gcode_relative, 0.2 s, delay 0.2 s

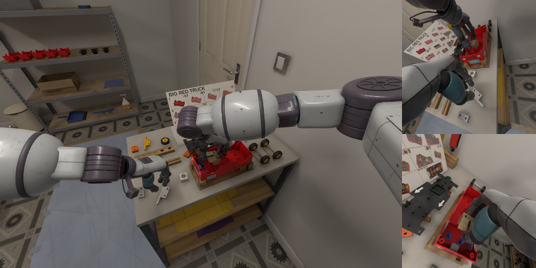R 675 -41 119, -3 5 -100, 42 -91 -5, 49, tips 22 22 153, 34 92 155, 9 92 154. L 526 166 121, 0 -1 -100, -83 55 0, 13, tips 22 -41 153, 33 -74 155, 9 -75 154. Base. Camera 196 2 660, 76 2 -66, 2 -100 0

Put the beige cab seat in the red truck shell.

T1 G91 G1 X-0.1 Y0.2 Z-0.5 A0.0 B0.0 C0.0 S34.3
T2 G91 G1 X0.0 Y0.0 Z0.0 A0.0 B0.0 C0.0 S13.4
